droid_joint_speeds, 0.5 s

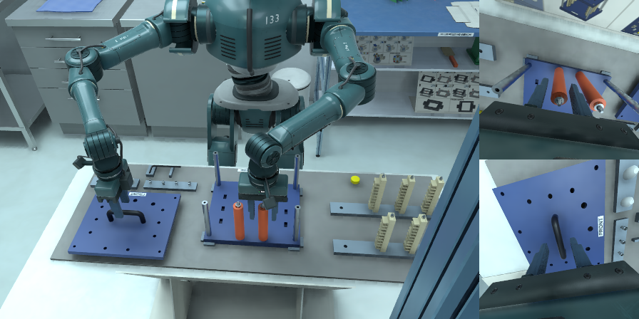R joints 86 46 -97 75 -90 81 -61, 547 -309 97, 0 0 -100, -100 0 0, 42. L joints 89 12 -98 61 -86 82 -132, 568 61 118, 0 0 -100, -1 -100 0, 42. Torso joints 446. Base. Camera 1233 100 901, -74 -10 -67, -10 99 -4

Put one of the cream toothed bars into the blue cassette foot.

[-0.01, 0.00, 0.00, 0.00, 0.00, -0.01, 0.00, 0.62, 0.29, 0.36, 0.08, 0.41, 0.15, 0.24, 0.05, 0.58, 0.004, 0.000, 0.000, 0.000]
